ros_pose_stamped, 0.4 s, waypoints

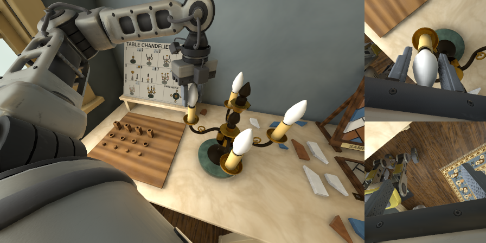R 250 -390 441, 0 0 -100, 0 -100 0, 110. L 388 218 291, 0 0 -100, 89 -46 0, 42. Base. Head 36 44. Camera 106 49 510, 58 43 -69, 59 -80 0
right_pose: {position: {x: 0.2503, y: -0.3899, z: 0.4409}, orientation: {x: -1.000, y: 0.001, z: -0.001, w: 0.000}}
right_gripper: {position: 0.1100}
left_pose: {position: {x: 0.3882, y: 0.2179, z: 0.2912}, orientation: {x: -0.855, y: -0.519, z: -0.003, w: 0.001}}
left_gripper: {position: 0.0419}
base: {forward: 0.0000, left: 0.0000, turn_left: 0.000}
head: {pan: 0.636, tilt: 0.762}

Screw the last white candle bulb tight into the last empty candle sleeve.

left_pose: {position: {x: 0.3882, y: 0.2178, z: 0.2912}, orientation: {x: -0.943, y: -0.333, z: -0.004, w: 0.000}}
left_gripper: {position: 0.0279}
